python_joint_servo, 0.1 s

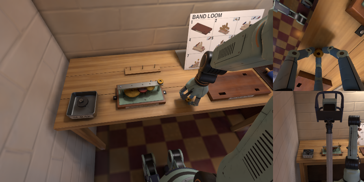R joints 18 6 127 6 36 -22, 329 -109 24, 1 0 -100, 100 -1 1, 23, tips 0 -20 147, 17 10 146, -16 9 147. Torso joints 158. Base. Camera 52 200 575, 55 -8 -83, -14 -99 0
arm.servo_j([0.311, 0.107, 2.210, 0.106, 0.634, -0.378])
arm.gripper.move(0.023)
arm.move_thumb(0.000, -0.020, 0.147)
arm.move_index(0.017, 0.010, 0.146)
arm.move_middle(-0.016, 0.009, 0.147)
torso.move(0.158)
base.move(0.000, 0.000, 0.000)

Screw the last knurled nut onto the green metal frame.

arm.servo_j([0.316, 0.046, 2.186, 0.098, 0.719, -0.505])
arm.gripper.move(0.008)
arm.move_thumb(0.000, -0.012, 0.143)
arm.move_index(0.009, 0.005, 0.142)
arm.move_middle(-0.006, 0.003, 0.142)
